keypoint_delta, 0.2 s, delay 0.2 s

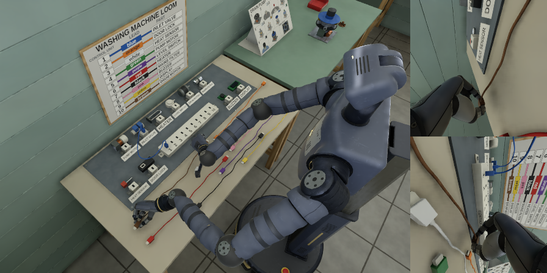R 27 1153 785, 42 67 62, -83 0 56, 5, tips 15 32 124, 16 59 125, 7 45 63, -10 42 56, -22 42 51. L -245 1155 383, -43 67 -61, 82 0 -57, 4, tips 15 -34 124, 16 -61 125, 7 -44 64, -9 -41 57, -21 -41 52. Base. Camera 1194, 2 81 58, 100 -3 0

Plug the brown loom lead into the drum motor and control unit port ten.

R510399516471539465480539459t502513496i502487496r500501499l500500500 L499404497522540541529539535t502488497i502512496m500500499r499498499l500500500 B500500500
